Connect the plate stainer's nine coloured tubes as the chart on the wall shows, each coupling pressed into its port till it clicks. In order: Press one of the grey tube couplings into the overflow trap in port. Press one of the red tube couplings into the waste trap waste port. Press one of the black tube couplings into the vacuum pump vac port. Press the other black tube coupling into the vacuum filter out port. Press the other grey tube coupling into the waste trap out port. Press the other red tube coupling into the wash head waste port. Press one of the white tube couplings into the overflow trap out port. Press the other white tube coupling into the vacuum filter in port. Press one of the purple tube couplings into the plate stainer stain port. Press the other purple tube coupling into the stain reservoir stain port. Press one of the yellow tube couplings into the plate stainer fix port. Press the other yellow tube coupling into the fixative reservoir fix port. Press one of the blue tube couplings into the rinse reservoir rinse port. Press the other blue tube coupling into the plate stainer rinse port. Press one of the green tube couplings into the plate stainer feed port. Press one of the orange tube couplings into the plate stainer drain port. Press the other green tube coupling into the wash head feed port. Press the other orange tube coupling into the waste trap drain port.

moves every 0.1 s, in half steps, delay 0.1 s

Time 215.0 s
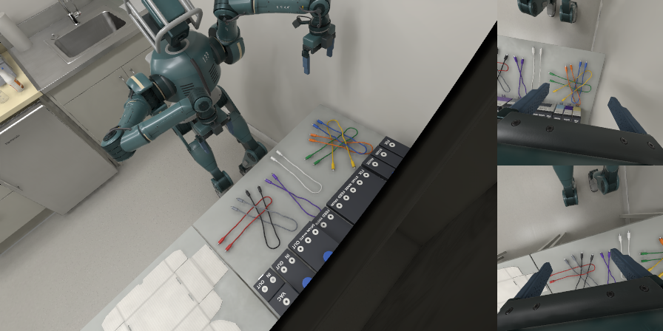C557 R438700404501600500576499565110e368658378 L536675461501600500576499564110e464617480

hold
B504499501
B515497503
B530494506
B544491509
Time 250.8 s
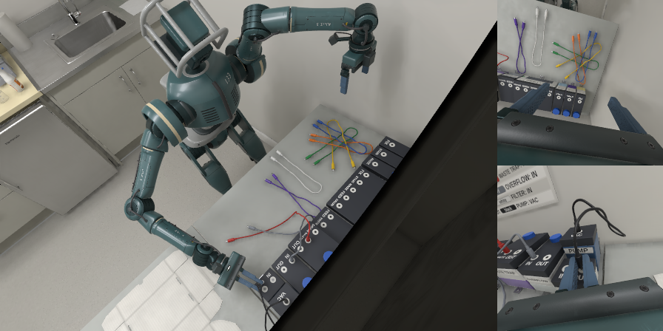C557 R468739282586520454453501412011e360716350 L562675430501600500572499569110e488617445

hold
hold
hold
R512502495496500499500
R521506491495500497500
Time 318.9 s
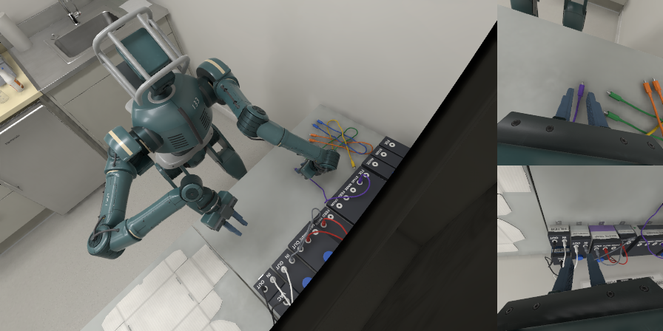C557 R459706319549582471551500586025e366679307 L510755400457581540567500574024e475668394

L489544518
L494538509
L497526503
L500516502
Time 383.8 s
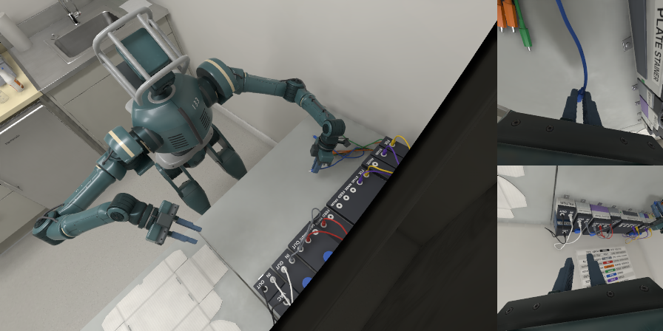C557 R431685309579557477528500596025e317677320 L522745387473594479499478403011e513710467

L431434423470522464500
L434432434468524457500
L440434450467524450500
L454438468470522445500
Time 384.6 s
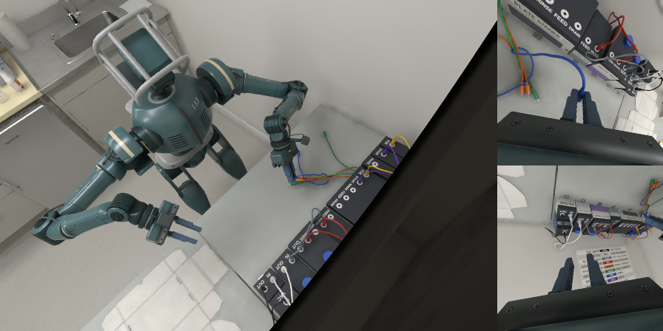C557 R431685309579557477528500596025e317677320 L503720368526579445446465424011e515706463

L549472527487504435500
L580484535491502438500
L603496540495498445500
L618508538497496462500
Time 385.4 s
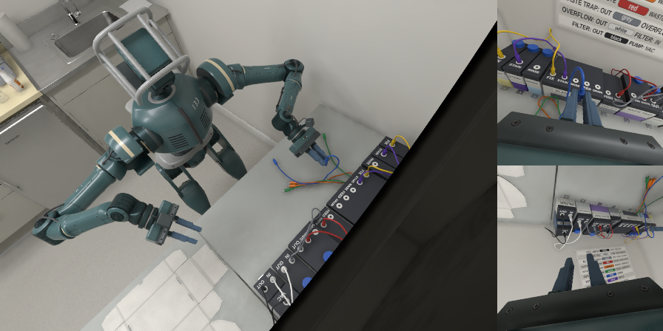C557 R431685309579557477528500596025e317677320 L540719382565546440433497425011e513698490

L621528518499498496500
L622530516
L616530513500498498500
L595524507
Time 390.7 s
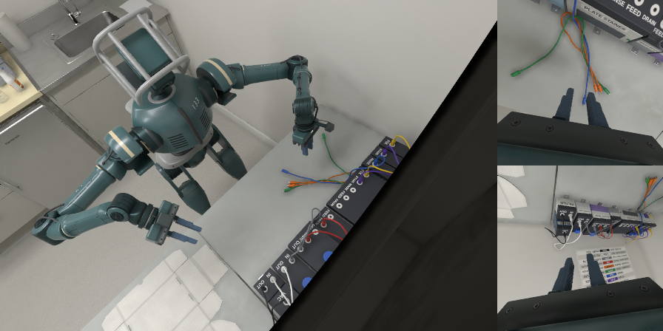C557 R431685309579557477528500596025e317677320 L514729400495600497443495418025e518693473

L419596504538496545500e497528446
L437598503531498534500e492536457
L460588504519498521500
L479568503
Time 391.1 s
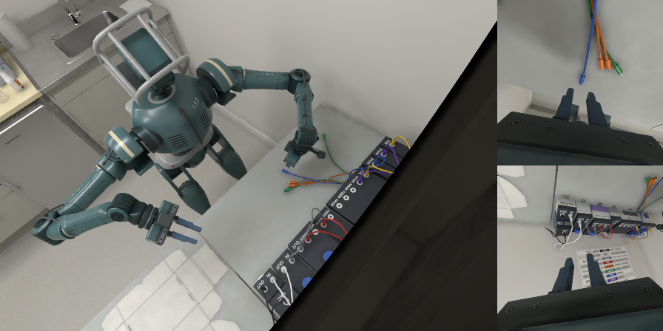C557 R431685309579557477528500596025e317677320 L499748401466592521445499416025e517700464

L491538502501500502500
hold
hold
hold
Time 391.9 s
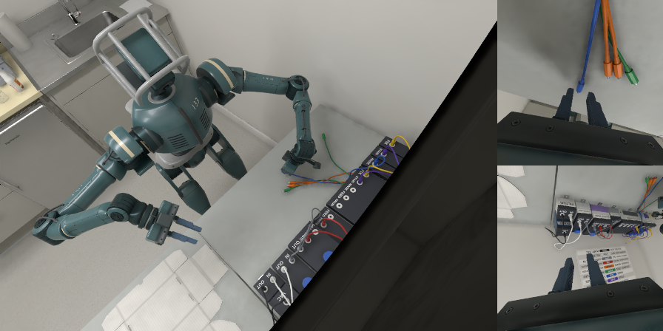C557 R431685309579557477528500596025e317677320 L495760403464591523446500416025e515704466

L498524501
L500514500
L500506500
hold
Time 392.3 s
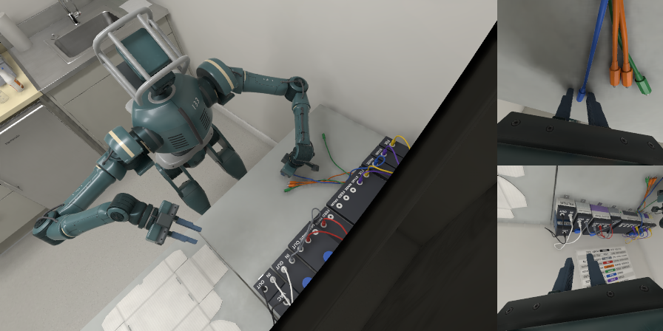C557 R431685309579557477528500596025e317677320 L495764404464591523445500416025e515706466

L500504500500500500475
hold
hold
hold
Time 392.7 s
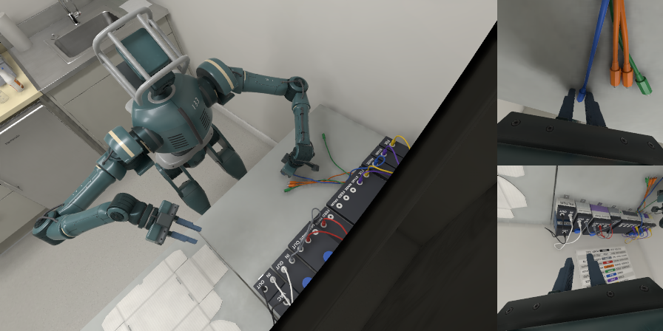C557 R431685309579557477528500596025e317677320 L495764404465591523445500416012e515706466

hold
hold
hold
hold
L478492505500498502500
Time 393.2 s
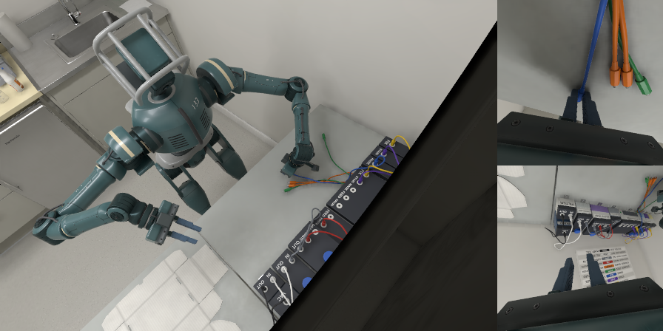C557 R431685309579557477528500596025e317677320 L495764404465591523445500416010e515706466

L452480511
L423456520499496506500
L407438524498492508500
L420424523488484499500
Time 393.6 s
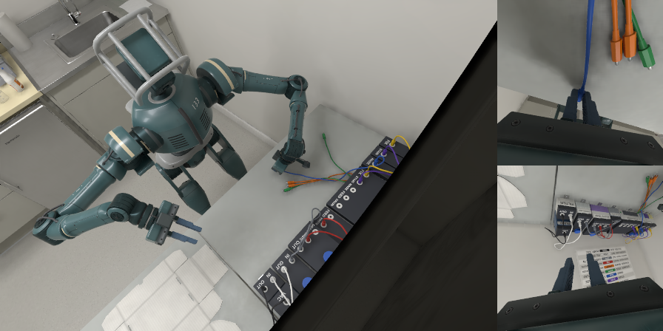C557 R431685309579557477528500596025e317677320 L481756407461590521448497414010e515705470

L446416517479478486500
L495418505470474470500e508452549
L537426491469474457500e509446537
L571440479472478448500
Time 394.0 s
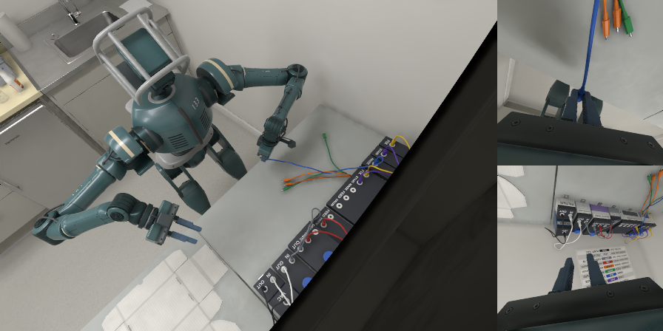C557 R431685309579557477528500596025e317677320 L478740408479598497462489408010e516696479

L588454469473484442500
L600466463476490438500
L603472460478494439500
L599478457482498442500
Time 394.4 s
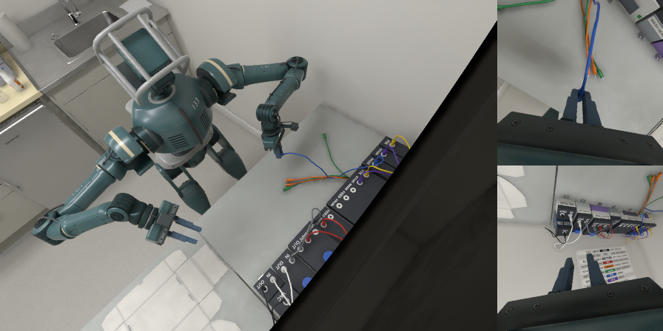C557 R431685309579557477528500596025e317677320 L498731401522596480466489407010e517691479

L594482455483500444500
L592488455484502449500
L590492453486504451500
L592496447486506451500
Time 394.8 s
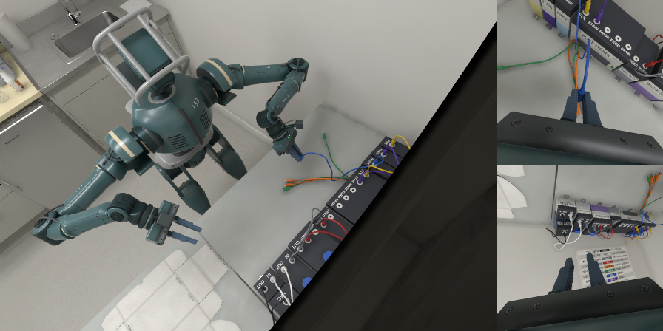C557 R431685309579557477528500596025e317677320 L517728392554578470461492408010e518692477

L593498441486508451500
L597502434485510453500
L600506424486510457500e501514473
L597512417488510464500
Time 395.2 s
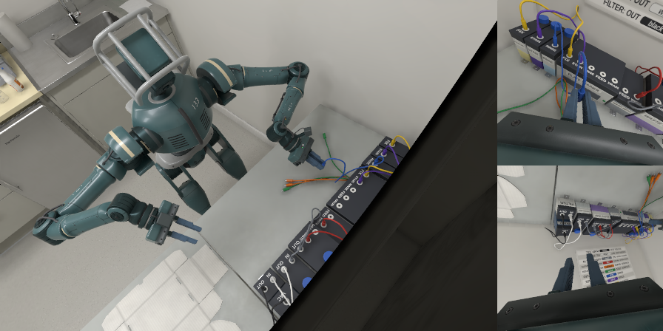C557 R431685309579557477528500596025e317677320 L537728379575553460454497411010e518695473

L589514415492508473500
L569516429496506484500
L549514446
L526510469500502498500
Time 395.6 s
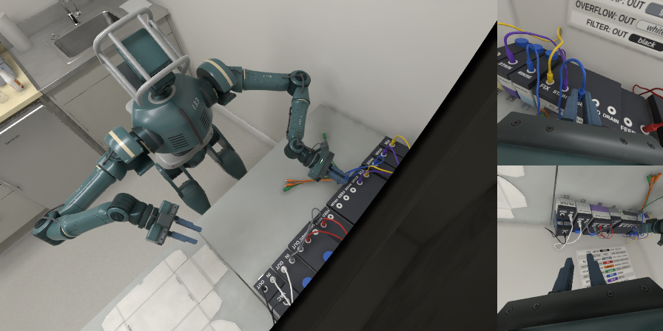C557 R431685309579557477528500596025e317677320 L552730364579541455451500413010e517698463

hold
hold
hold
hold
hold
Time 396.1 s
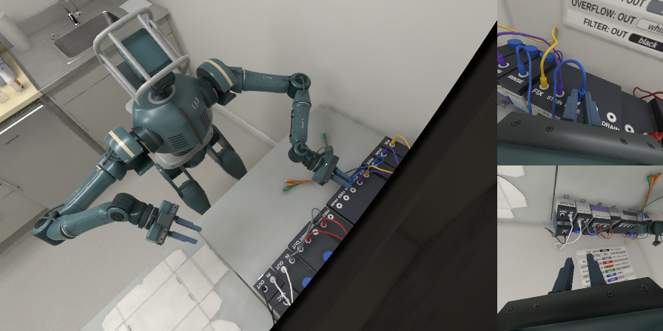C557 R431685309579557477528500596025e317677320 L554731363579541455450500413010e517699462

L500502500
hold
L498502500
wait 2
L511506497
L520510493
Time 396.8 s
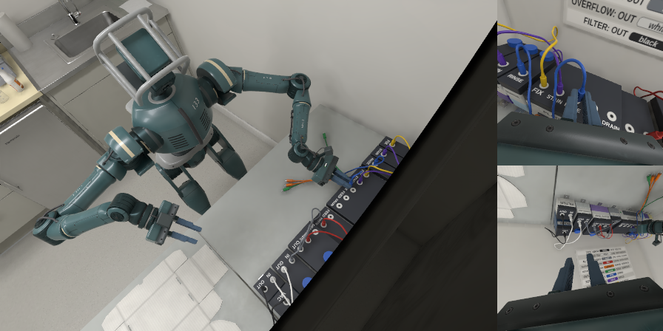C557 R431685309579557477528500596025e317677320 L554731363579541455450500413010e517699462

L518512494
L509512496
L502512499
L500514500
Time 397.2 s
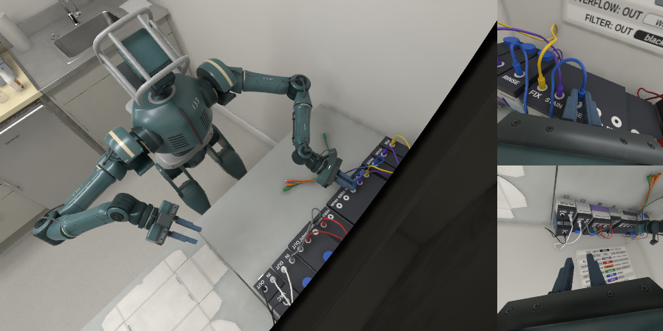C557 R431685309579557477528500596025e317677320 L557734362579541455450500413010e517700461

L500522502501500502500
L497530503503500505500
L495540503504500507500
L495554505506500510500
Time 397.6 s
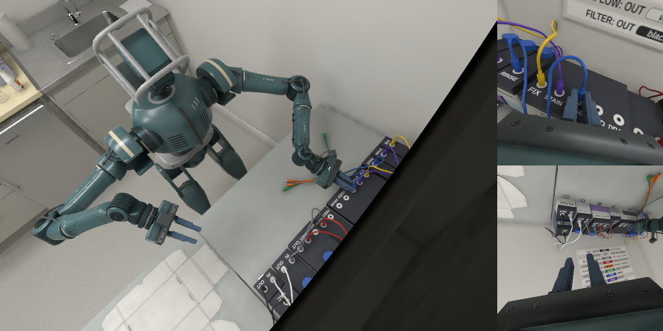C557 R431685309579557477528500596025e317677320 L556736362579541455451500413010e516701461

L493564504507500512500
L490570506509500515500
L490568506
L492564506
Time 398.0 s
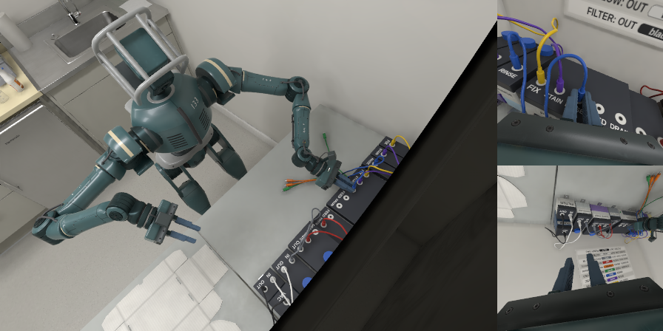C557 R431685309579557477528500596025e317677320 L556737362580540455451499413010e516702460

L495542503508502510500
L500520502505502505500
L502506500503502503500
L502498499500502500500
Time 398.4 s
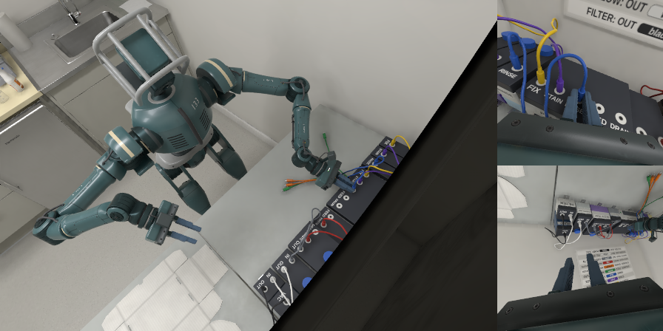C557 R431686309579557477528500596025e317677320 L556737362579541455450500413010e516702461

L502494499
hold
hold
L502496500500500500510
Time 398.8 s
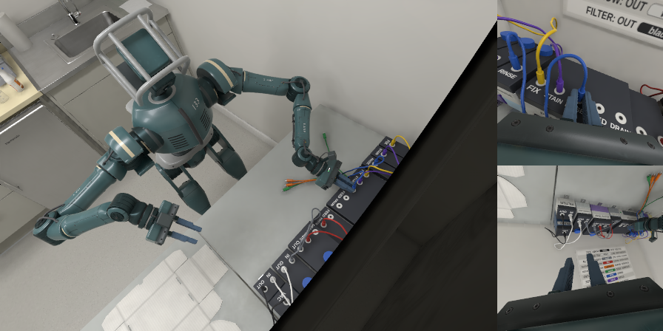C557 R431685309579557477528500596025e317677320 L556737362579541454450500413010e516701461

L500498500500500500508
L498502501
L493500504
L484482513
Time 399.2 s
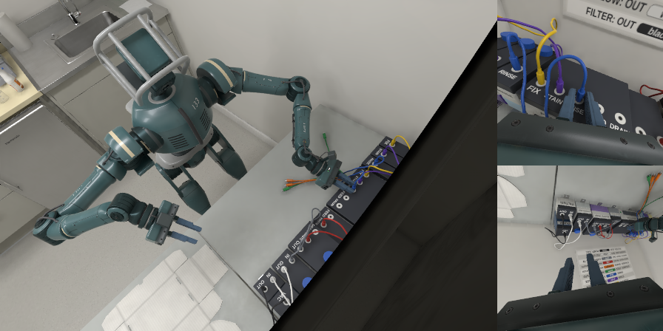C557 R431685309579557477528500596025e317677320 L556737362579541454450500413018e516701461

L473462526498498501500
L456444551497486514500e509470531
L446440577493472529506
L450448591490458541500
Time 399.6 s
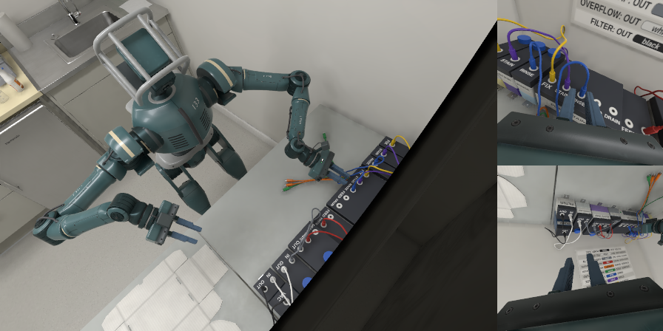C557 R431685309579557477528500596025e317677320 L548727372579547460459493409024e518696468

L464466594490450547500
L477480591491446545500
L483490591491442543500
L490500588492438539500
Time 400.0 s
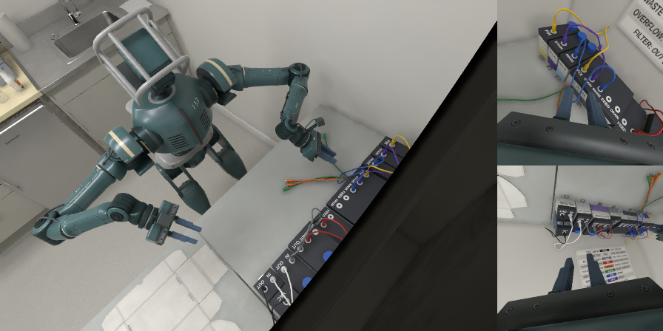C557 R431685309579557477528500596025e317677320 L542721391571569484499478402024e518693473

L493506585495436536500
L497514584498434532500e500494510
L500518582499434529500e501480519
L502522581502432525500e503468521
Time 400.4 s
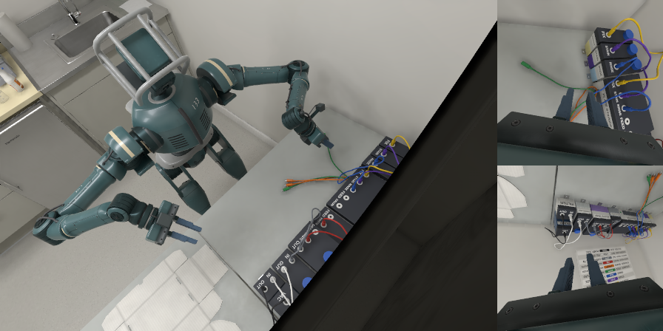C557 R431685309579557477528500596025e317677320 L540724408554584510547480414024e518691476

L504528581505432522500e501466519
L507534580508430517500e501466519
L507540578511430513500e500472515
L508550576514432510500e500480506
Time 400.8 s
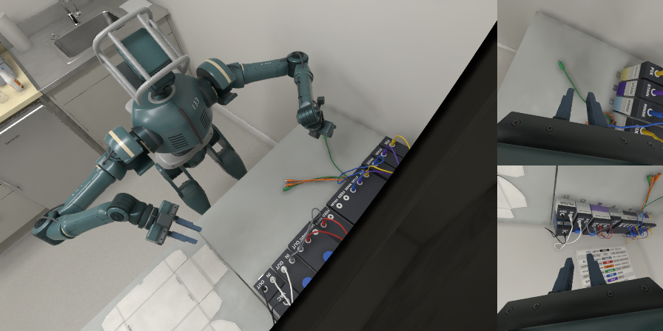C557 R431685309579557477528500596025e317677320 L541730425531588536585492447024e518685480

L508560574516432508500e500484506
L509578572517434504500e501504496
L511588565520440503500
L507584547514460501500
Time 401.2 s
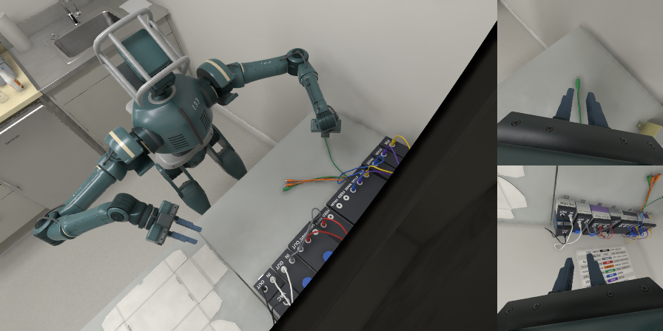C557 R431685309579557477528500596025e317677320 L543746440505583556600500491024e518685480

L503568528506482500500
L500538510502496499500
hold
hold
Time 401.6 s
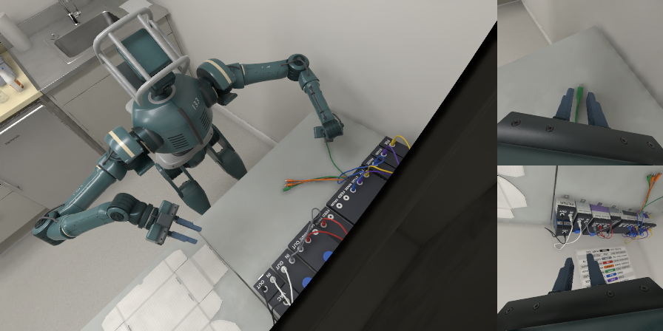C557 R431685309579557477528500596025e317677320 L543755444500581559600500500024e518689479

hold
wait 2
L502498500
hold
L500498500
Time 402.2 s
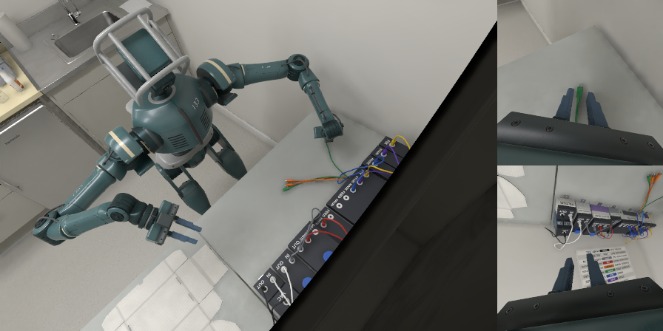C557 R431685309579557477528500596025e317677320 L543755443501581559600500499024e518689479

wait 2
L502520509500496500500
L502538515500492500500
L500544515
L500534506
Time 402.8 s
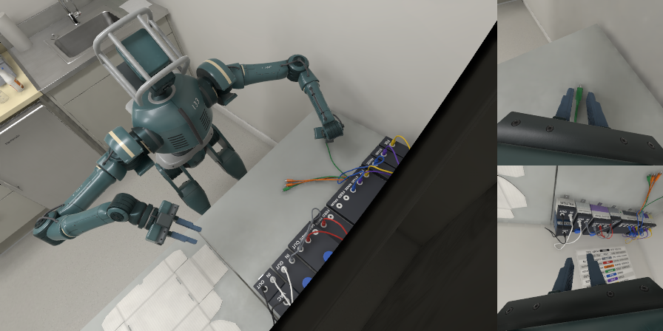C557 R431685309579557477528500596025e317677320 L544759445498581559600500503024e518691479

L500522502500498500500
L500514500
hold
hold
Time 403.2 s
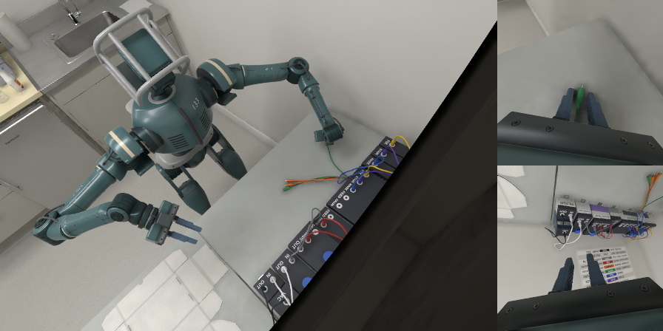C557 R431685309579557477528500596025e317677320 L544763446498581559600500504024e517692478

hold
L500504500500500500475
hold
hold
hold
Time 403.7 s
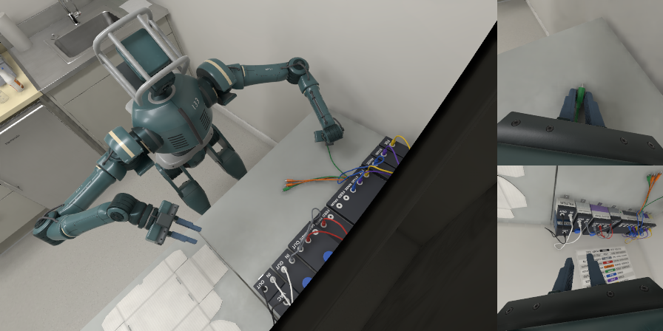C557 R431685309579557477528500596025e317677320 L544763446498581559600500504012e517692478

hold
hold
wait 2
L500480510496502499500
L498454518490504498500
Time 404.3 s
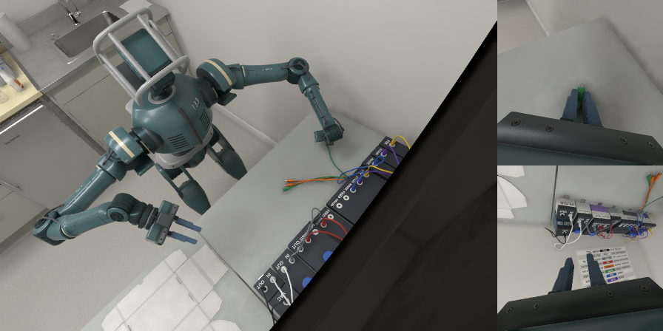C557 R431686309579557477528500596025e317677320 L544762446498581559600500503011e517692479

L494418509479508495500
L488396489469514492500
L487394453460516494500
L485408420453516497500e494464525
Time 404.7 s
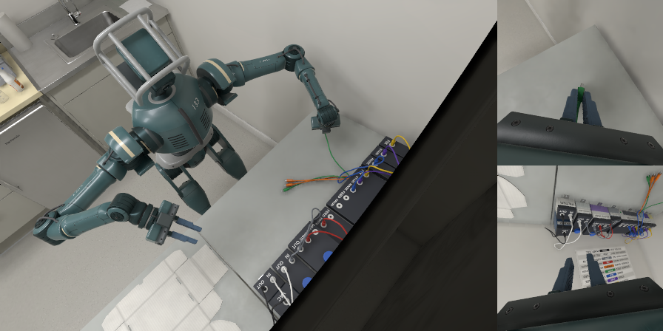C557 R431685309579557477528500596025e317677320 L542743444507591540600494495011e514684493

L486426393449514498500
L487440379447510499500
L489454370446502503500
L493464364445496505500
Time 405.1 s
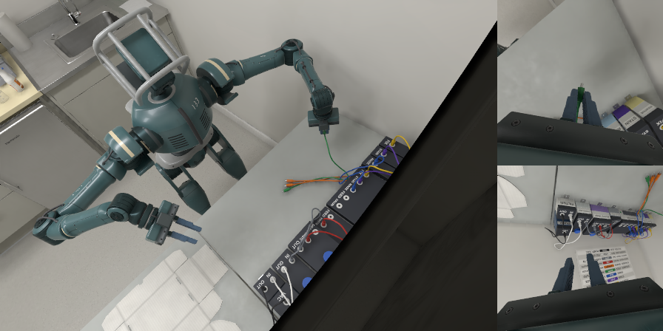C557 R431685309579557477528500596025e317677320 L539730420510599503599491491011e515680491

L493472362443492504500
L496478361441488504500
L500486360439482503500
L504492361439478503500
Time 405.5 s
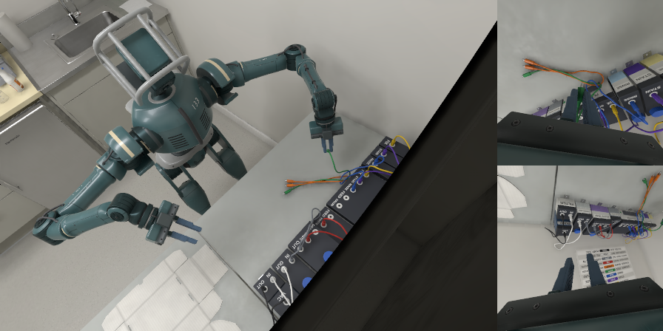C557 R431685309579557477528500596025e317677320 L539725391509593464600492503011e517683484

L508498368440476501500e504528468
L513504375442476500500e502532466
L522514386445474498500e501538465
L529522400450472496500e499542465
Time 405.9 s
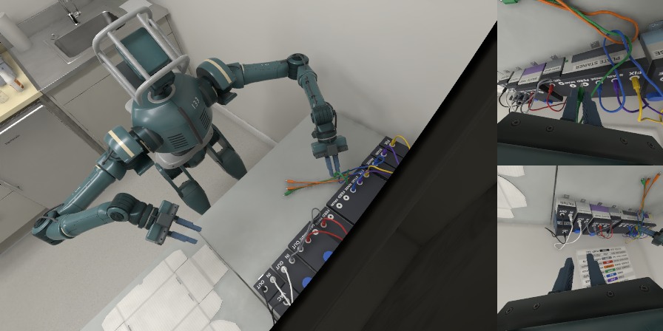C557 R431685309579557477528500596025e317677320 L542725365518571432597497523011e518689476

L534528430466478496500
L535530459483486496500
L527522482
hold
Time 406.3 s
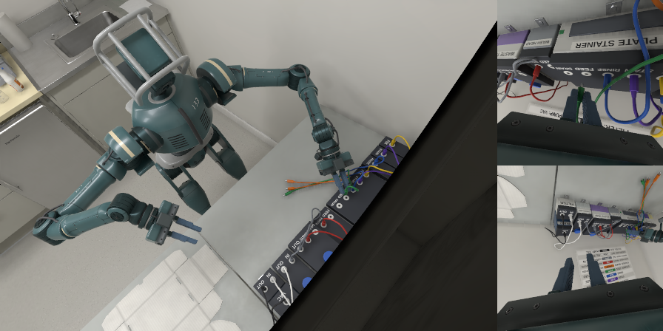C557 R431685309579557477528500596025e317677320 L548730354528559424594499534011e518695470

hold
hold
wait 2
L501502502
hold
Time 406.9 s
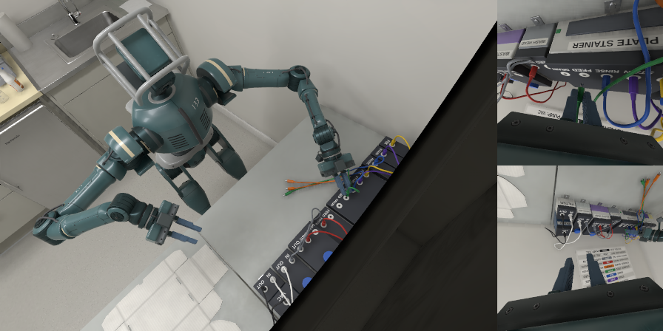C557 R431685309579557477528500596025e317677320 L548730354528559424594499534011e518695470

L500502500
hold
hold
L500506500496500499500
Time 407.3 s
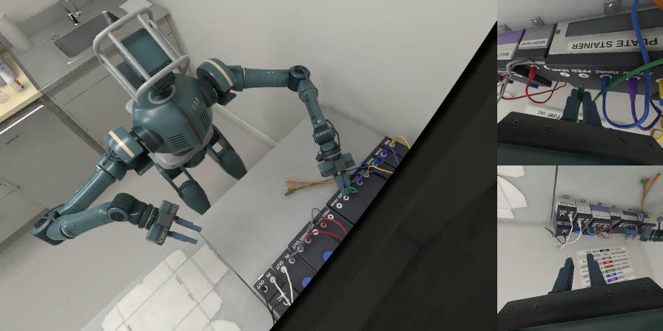C557 R431685309579557477528500596025e317677320 L549731354528559424594499534011e518695470

L500514500494500500500
L500518502
L500518502
L500522502502500500500
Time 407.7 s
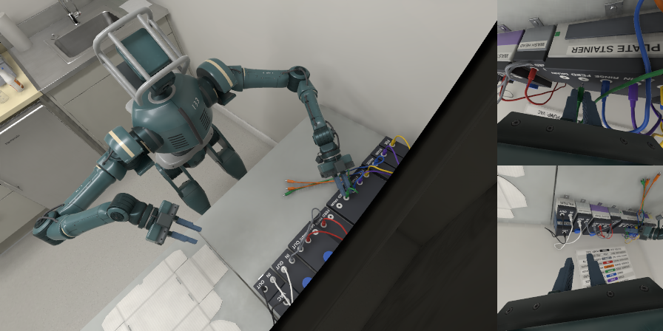C557 R431685309579557477528500596025e317677320 L548733355528557423594500534011e517697471

L500528502504500501500
L497538503508500502500
L497552505512500503500
L496562507513500505500
